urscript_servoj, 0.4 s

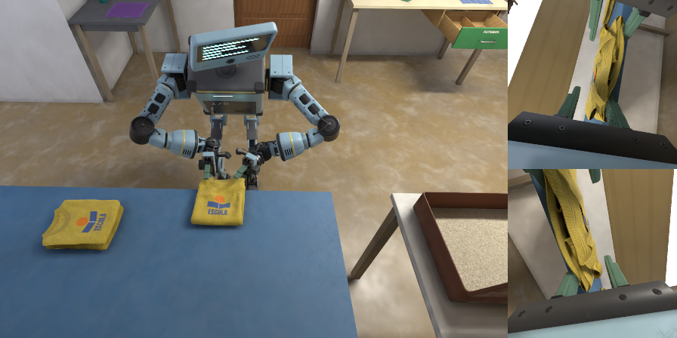R joints 120 22 -116 118 -19 -100 22, 582 -60 25, 100 4 3, -3 -1 100, 44. L joints 112 43 -107 122 -39 -55 21, 576 63 28, 85 -52 4, 3 -2 -100, 44. Torso joints 239. Base. Camera 1348 152 1000, -65 -2 -76, -3 100 0
servoj([2.0946, 0.3757, -2.0329, 2.0679, -0.3245, -1.7489, 0.3849]) # right
rq_move(153) # right
servoj([1.9545, 0.7543, -1.8666, 2.1359, -0.6852, -0.9672, 0.3731]) # left
rq_move(153) # left
set_torso([0.239])
set_base([0.000, 0.000, 0.0000])

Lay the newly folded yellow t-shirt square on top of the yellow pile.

servoj([2.0858, 0.3757, -2.0335, 2.0624, -0.3243, -1.7441, 0.3870]) # right
rq_move(160) # right
servoj([1.9493, 0.7517, -1.8695, 2.1305, -0.6806, -0.9636, 0.3681]) # left
rq_move(167) # left
